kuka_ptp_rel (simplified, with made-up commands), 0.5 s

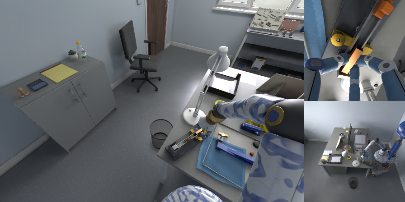R joints -4 36 14 108 2 28 -50, 520 169 73, 11 20 -97, 44 87 23, 13, tips 0 -18 146, 9 7 146, -11 7 146. Torso joints 478. Base. Head 31 46. Camera 9 193 764, 59 36 -72, 52 -85 0

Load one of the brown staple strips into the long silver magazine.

PTP_REL {A1 0.51, A2 -0.20, A3 0.16, A4 0.54, A5 0.05, A6 -0.26, A7 -0.40}
GRIP(0.0)
SET_index({index_x -2.1, index_y 1.0, index_z -0.9})
SET_middle({middle_x 2.7, middle_y 0.6, middle_z -0.3})
